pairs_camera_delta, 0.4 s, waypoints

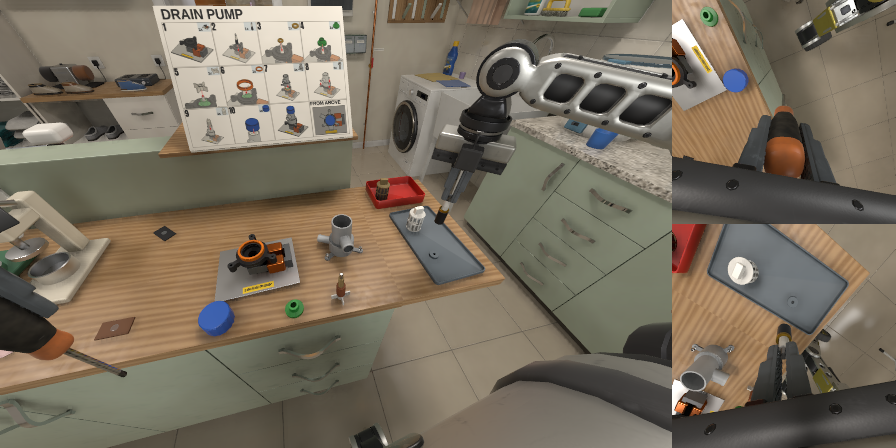R 230 -59 448, 0 72 70, 87 35 -35, 7. L -270 83 183, 2 73 68, -38 64 -67, 29. Base. Head -20 44. Camera 473, 0 -72 -69

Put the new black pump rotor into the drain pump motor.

R: position x=-161 y=+2 z=-15 rotation rx=-0.2 ry=+0.0 rz=-0.1 grip=-7 | L: position x=+0 y=+0 z=+0 grip=-29 | base forward=+0 left=+0 turn_left=+0.0 | head pan=+0.1 tilt=+0.0
